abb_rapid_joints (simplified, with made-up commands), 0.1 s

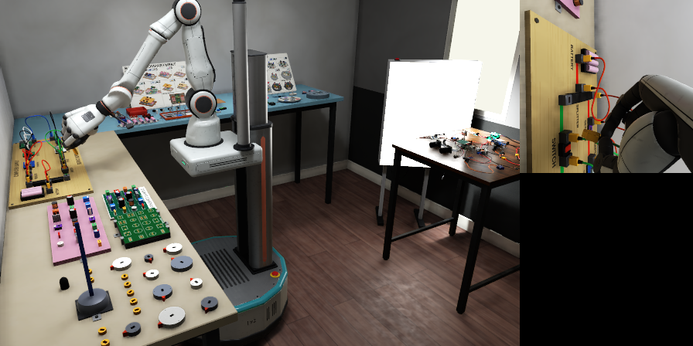R joints 9 -1 144 -2 -22 -46, 580 -95 975, 44 -55 -71, 80 59 3, 0, tips 25 56 155, 27 76 158, 10 64 89, -15 61 80, -31 59 72. Torso joints 529. Base. Camera 620 1661 1516, -41 -82 -39, -89 45 -2
MoveAbsJ [8.5,-1.4,143.7,-1.8,-22.1,-46.2], v10, fine, tool0;
g_MoveTo 0.0;
Set_thumb [24.8,56.1,155.1];
Set_index [27.5,75.7,157.8];
Set_middle [9.6,63.9,89.1];
Set_ring [-14.6,60.9,79.5];
Set_little [-31.2,59.3,72.3];
Set_torso [528.6];
Set_base [0.0,0.0,0.0];

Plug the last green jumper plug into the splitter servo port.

MoveAbsJ [3.6,-0.3,143.7,20.3,-26.1,-62.2], v1000, fine, tool0;
Set_thumb [25.8,67.1,149.1];
Set_index [28.5,63.7,149.8];
Set_ring [-15.0,61.4,79.2];
Set_little [-30.0,58.7,73.2];
Set_base [0.0,-0.1,0.0];
